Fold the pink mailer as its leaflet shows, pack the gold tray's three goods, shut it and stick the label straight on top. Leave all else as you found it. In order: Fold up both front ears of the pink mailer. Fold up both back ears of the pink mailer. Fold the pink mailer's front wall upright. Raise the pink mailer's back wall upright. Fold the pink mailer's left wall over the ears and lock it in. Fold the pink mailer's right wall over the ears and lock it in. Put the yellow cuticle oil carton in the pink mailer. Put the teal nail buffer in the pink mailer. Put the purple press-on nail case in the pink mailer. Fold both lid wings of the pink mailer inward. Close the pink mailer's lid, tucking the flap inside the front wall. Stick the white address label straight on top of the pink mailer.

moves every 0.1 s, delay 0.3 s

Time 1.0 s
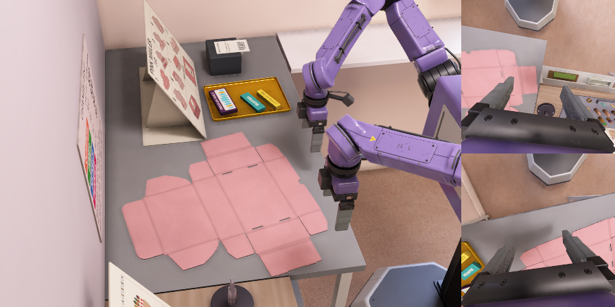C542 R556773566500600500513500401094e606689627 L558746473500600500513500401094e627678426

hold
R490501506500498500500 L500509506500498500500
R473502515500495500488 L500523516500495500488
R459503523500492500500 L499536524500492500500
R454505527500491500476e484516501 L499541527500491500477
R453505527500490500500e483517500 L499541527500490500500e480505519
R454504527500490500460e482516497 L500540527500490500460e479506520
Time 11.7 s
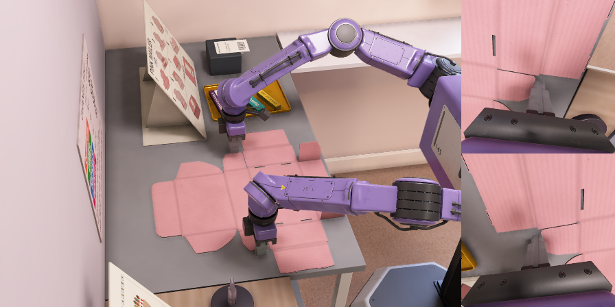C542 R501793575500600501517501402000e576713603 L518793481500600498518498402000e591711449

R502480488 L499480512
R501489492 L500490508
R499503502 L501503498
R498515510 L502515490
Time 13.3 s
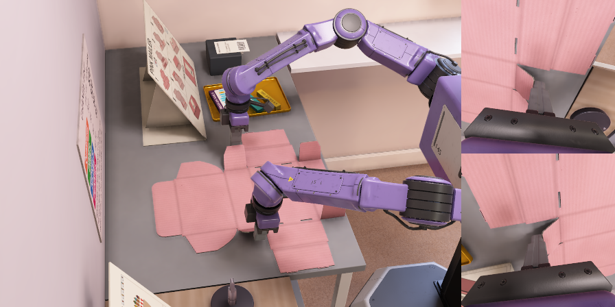C542 R503783567493598484519485403000e581708610 L517783489487598513516515402000e594705443

R506527461 L493528540504501502500
R503530474498500500500 L495529526
R502520486 L498520513
R502506495500498500500 L500506505500502501500
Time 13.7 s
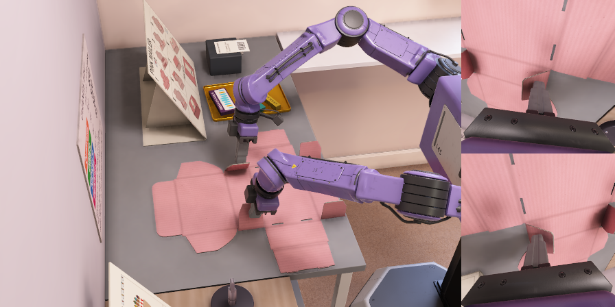C542 R506786549488595473522476405000e580709608 L514787507480595522513525404000e591708450

R503486498503488501500 L504486502497511500500
R504471498505476501500 L508471502494522499500
R504468494504468503500 L516466502491529500500
R505478488502466504510 L526474504490531501510e505487495
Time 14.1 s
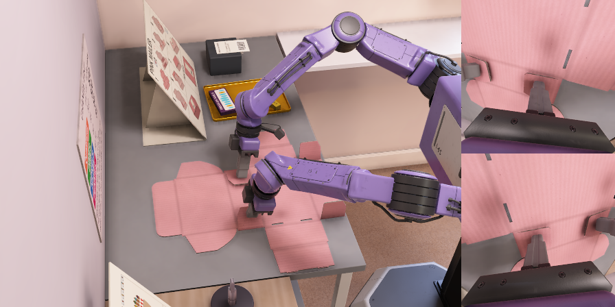C542 R507790546489596473526477406000e578710606 L514790511480596522509524403000e590711453

R505491483501466505507 L533486507490531501507
R503498480500465506500e493512493 L534492507491531501504
R504501477499465506508e493514493 L536497507491531501500
R505503474498466506518 L538499507492531501515
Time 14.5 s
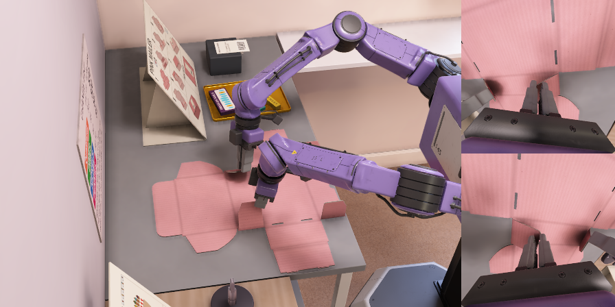C542 R509780542495596473563482425004e578710604 L522780512487598516471512405008e592706452

R506506470497466507500 L541502507492531500500
R506509467496466508519 L541503507493532500512e504495492
R507512465495466508500 L541505506493532500500e503497492
R507514464495467508523 L541505506494532500513
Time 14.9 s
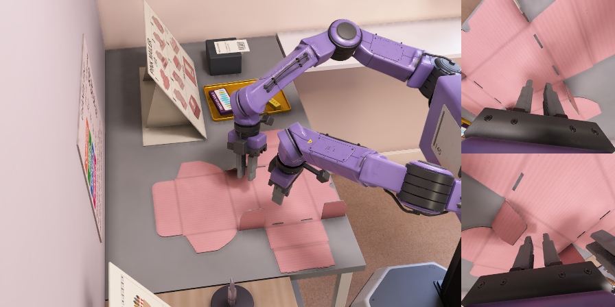C542 R510782533500596471591487460022e575715600 L535779515491599510436502423024e594701449

R507515466496470508500 L542505506494531499500
R506516472496474507530 L542505506494531499531
R504519482497483504500 L542505506493532500500e501499499
R502521491498491502500 L538505506494530500500
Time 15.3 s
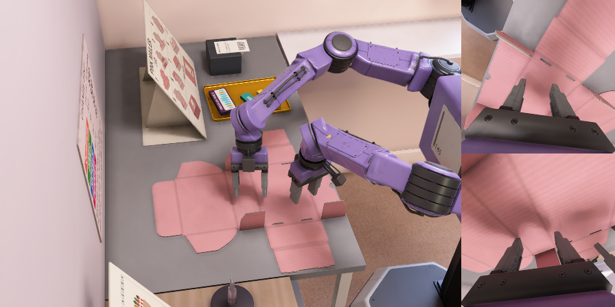C542 R513787520505594466600496502064e572721594 L551781518494600505411497455049e596700447

R500515497 L526503504496520500500
L512501502498509499500
hold
R501509499
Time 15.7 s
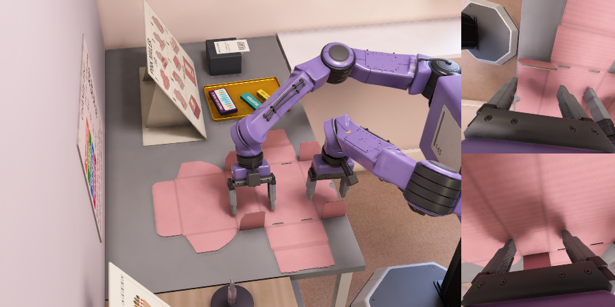C542 R514791515506593464598500518094e571726591 L565782520494600500401494491080e596699447

L498501500500500500500
hold
hold
hold
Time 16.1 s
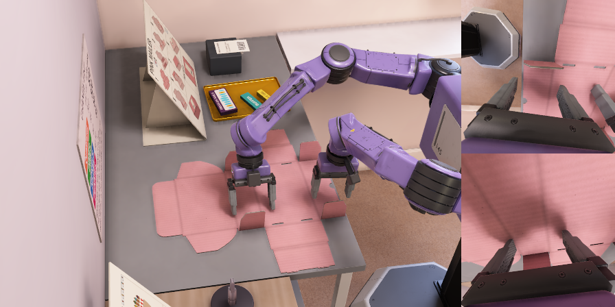C542 R514791515506593464598500518094e571726591 L565782520495600499400495493080e596699447

hold
L498501499
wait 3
L500501487499509501500
L501502475498516503500
L497501475499514503500
R501509499501500500500 L491498485
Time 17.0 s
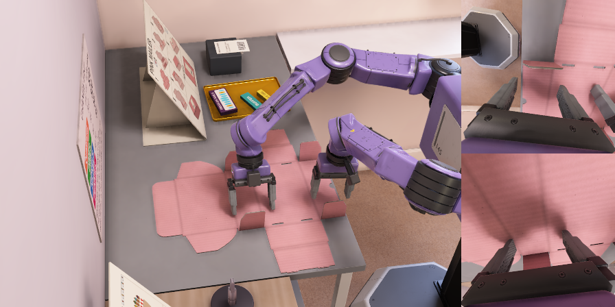C542 R514791515506593464598500518094e571726590 L565783519494600499400494496080e596699446

L485490494500502500500e500502495
L480483496e500500498
L474481495499500502500e501498500
L471483494499500505500e502496502
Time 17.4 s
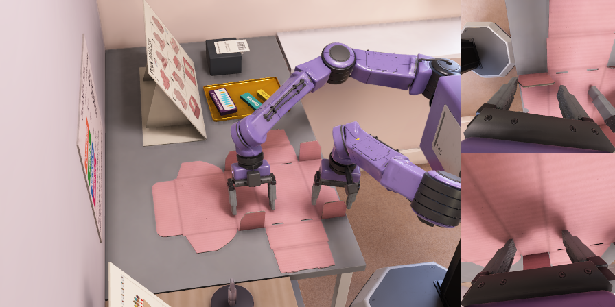C542 R514791515506593465598500518094e571725590 L564781513492600499401492508081e598700439

L470486495499500506500e501498502
L472491496499500506500e500499502
L479495497499500505500e499501502
L489499498e500499501
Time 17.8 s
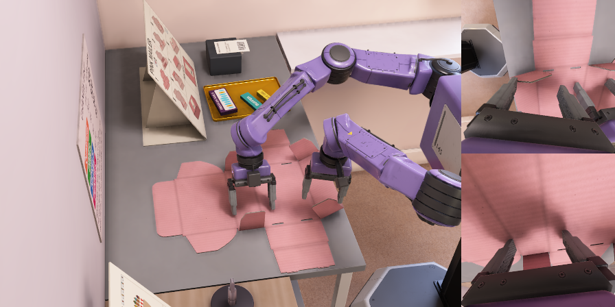C542 R514791515506593465598500518094e571725590 L556774511489599498401489508081e598699440

L510500502499499504500e504493499
L529503507500498505500
L538513512500495506500
L535526516501492506500
